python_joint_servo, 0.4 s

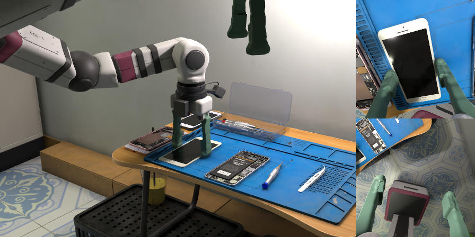R joints 107 2 15 -157 115 -154, 526 37 713, 0 0 -100, 0 -100 0, 100. L joints 35 41 60 -144 100 -144, 491 379 398, -1 1 -100, 71 -70 -2, 67. Torso joints 305. Camera 350 -629 851, 10 93 -35, 99 -12 -3
right.servo_j([1.864, 0.033, 0.265, -2.736, 2.008, -2.689])
right.gripper.move(0.100)
left.servo_j([0.609, 0.709, 1.045, -2.521, 1.754, -2.514])
left.gripper.move(0.067)
torso.move(0.305)

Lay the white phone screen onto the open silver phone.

right.servo_j([1.868, 0.035, 0.261, -2.735, 2.008, -2.690])
left.servo_j([0.605, 0.720, 1.067, -2.493, 1.759, -2.504])
left.gripper.move(0.066)
